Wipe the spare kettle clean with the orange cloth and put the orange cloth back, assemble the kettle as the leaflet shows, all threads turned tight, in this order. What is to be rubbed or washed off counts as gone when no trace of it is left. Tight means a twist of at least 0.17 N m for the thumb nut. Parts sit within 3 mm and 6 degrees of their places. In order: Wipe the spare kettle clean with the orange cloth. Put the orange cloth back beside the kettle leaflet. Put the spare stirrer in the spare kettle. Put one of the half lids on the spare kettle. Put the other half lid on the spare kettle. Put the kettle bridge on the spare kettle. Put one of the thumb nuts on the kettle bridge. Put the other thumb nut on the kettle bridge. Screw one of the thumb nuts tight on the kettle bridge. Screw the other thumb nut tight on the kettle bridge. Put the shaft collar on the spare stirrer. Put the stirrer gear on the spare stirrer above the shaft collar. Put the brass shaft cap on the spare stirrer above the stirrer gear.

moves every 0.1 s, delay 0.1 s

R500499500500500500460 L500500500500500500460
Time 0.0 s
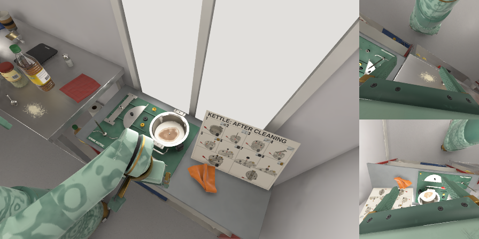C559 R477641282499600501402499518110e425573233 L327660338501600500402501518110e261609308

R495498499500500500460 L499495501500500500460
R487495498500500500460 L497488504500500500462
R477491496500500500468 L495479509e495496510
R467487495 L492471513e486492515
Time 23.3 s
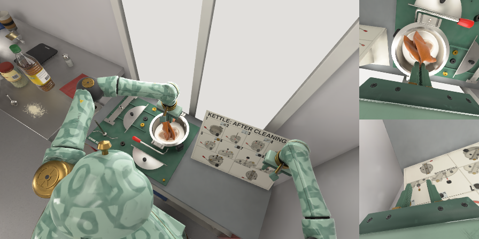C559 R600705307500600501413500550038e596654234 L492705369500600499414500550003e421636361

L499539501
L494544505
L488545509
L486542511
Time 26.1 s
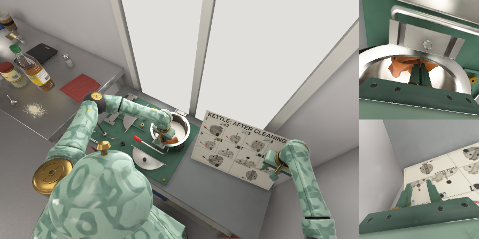C559 R600705306500600501413500550038e596654234 L487739359500600500414500550003e423654360

L532504502
L528504512
L524504521
L517504528
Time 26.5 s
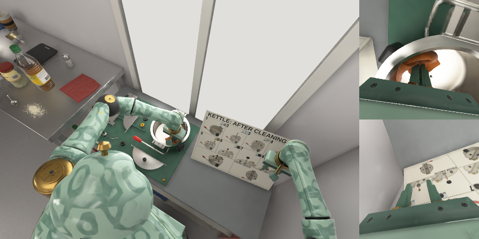C559 R600705306500600501413500550038e596654234 L502739363500600499414500550003e435656357

L508504531
L498503533
L489503532
L480503527
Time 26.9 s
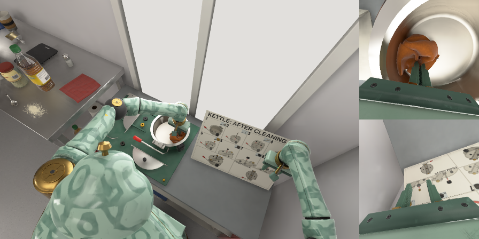C559 R600705306500600501413500550038e596654234 L503739375500600499414501551003e437659356

L474503521
L469503513
L466503504
L466503494
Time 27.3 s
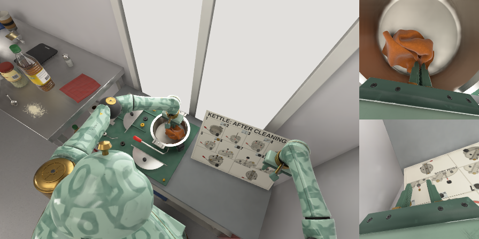C559 R600705307500600501413500550038e596654234 L492739382501600500414501551003e426658359

L469504485
L475504477e475493502
L482504471
L491504467
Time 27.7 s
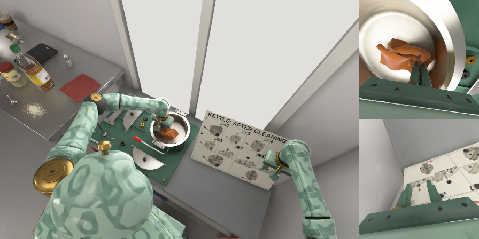C559 R600705307500600501413500550038e595654234 L480739376501600501414500550003e414655360

L500504466
L510504469
L518504472
L525504479
